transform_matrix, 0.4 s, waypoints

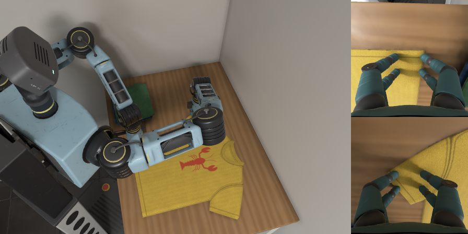R 530 -244 17, 0 0 -100, -66 -75 0, 42, tips 19 -29 131, 19 29 131, -19 29 131, -19 -29 131. L 261 -102 16, 0 0 -100, 66 75 0, 42, tips 19 29 131, 19 -29 131, -19 -29 131, -19 29 131. Base. Camera -121 -551 1033, 48 32 -82, 56 -83 1
right matrix: 0.751 -0.660 0.001 0.530 -0.660 -0.751 -0.001 -0.244 0.002 0.000 -1.000 0.017; gripper: 0.042; thumb: 0.019 -0.029 0.131; index: 0.019 0.029 0.131; middle: -0.019 0.029 0.131; ring: -0.019 -0.029 0.131
left matrix: -0.754 0.657 -0.004 0.261 0.657 0.754 0.004 -0.102 0.006 0.000 -1.000 0.016; gripper: 0.042; thumb: 0.019 0.029 0.131; index: 0.019 -0.029 0.131; middle: -0.019 -0.029 0.131; ring: -0.019 0.029 0.131
base: 0.000 0.000 0.000

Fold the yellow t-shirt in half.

right matrix: 0.751 -0.660 0.001 0.530 -0.660 -0.751 -0.001 -0.244 0.001 0.001 -1.000 0.013; gripper: 0.040; thumb: 0.019 -0.027 0.131; index: 0.019 0.027 0.131; middle: -0.019 0.027 0.131; ring: -0.019 -0.027 0.131
left matrix: -0.754 0.657 -0.004 0.261 0.657 0.754 0.005 -0.102 0.006 0.002 -1.000 0.013; gripper: 0.041; thumb: 0.019 0.027 0.131; index: 0.019 -0.027 0.131; middle: -0.019 -0.027 0.131; ring: -0.019 0.027 0.131
